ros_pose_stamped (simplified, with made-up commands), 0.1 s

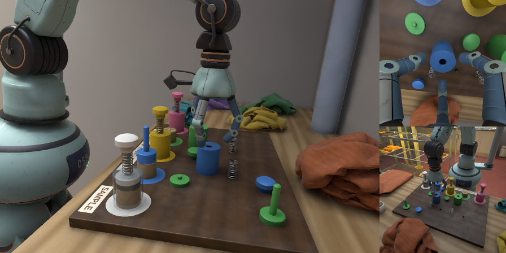R 429 -160 106, 0 0 -100, 50 87 0, 61, tips 0 -39 146, 33 19 146, -33 19 147. Base. Camera 368 -687 297, 3 95 -31, 100 -2 4
pose: {position: {x: 0.4293, y: -0.1601, z: 0.1065}, orientation: {x: -0.258, y: -0.966, z: -0.002, w: 0.002}}
gripper: {position: 0.0611}
thumb: {thumb_x: 0.0000, thumb_y: -0.0386, thumb_z: 0.1463}
index: {index_x: 0.0333, index_y: 0.0194, index_z: 0.1462}
middle: {middle_x: -0.0334, middle_y: 0.0191, middle_z: 0.1468}
base: {forward: 0.0000, left: 0.0000, turn_left: 0.000}

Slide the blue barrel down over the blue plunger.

pose: {position: {x: 0.4294, y: -0.1601, z: 0.1039}, orientation: {x: -0.258, y: -0.966, z: -0.002, w: 0.001}}
gripper: {position: 0.0612}
thumb: {thumb_x: 0.0000, thumb_y: -0.0388, thumb_z: 0.1463}
index: {index_x: 0.0333, index_y: 0.0195, index_z: 0.1462}
middle: {middle_x: -0.0334, middle_y: 0.0192, middle_z: 0.1467}
base: {forward: -0.0001, left: 0.0000, turn_left: 0.000}
